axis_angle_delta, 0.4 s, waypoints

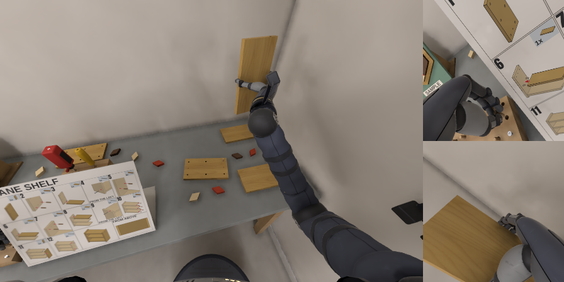R 646 -142 439, 91 42 0, 42 -91 0, 96, tips 15 -11 121, 21 119 116, 3 119 116, -13 118 114, -28 112 97. L 218 688 82, 0 0 -100, -94 -33 0, 0, tips 15 -40 124, 24 -54 125, 6 -53 125, -10 -41 63, -22 -39 58. Base. Head 0 47. Camera 130 0 674, 68 0 -73, 0 -100 0

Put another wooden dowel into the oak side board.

right position: 0.0 0.0 0.1; thumb: 0.2 2.4 0.4; index: 0.1 -1.3 0.5; middle: 0.0 -0.5 0.1; ring: 0.0 -0.6 0.3; little: 0.0 0.0 0.0
left position: 2.1 0.0 8.2; rotation: -1.00 0.06 0.04 0.1; gripper: 0.0; thumb: 0.0 -0.2 0.0; index: -0.1 0.1 -0.1; middle: 0.0 0.1 0.0; ring: 0.0 0.0 0.0; little: 0.0 0.0 0.1
base: 0.0 0.0 0.0
head: -0.1 0.0
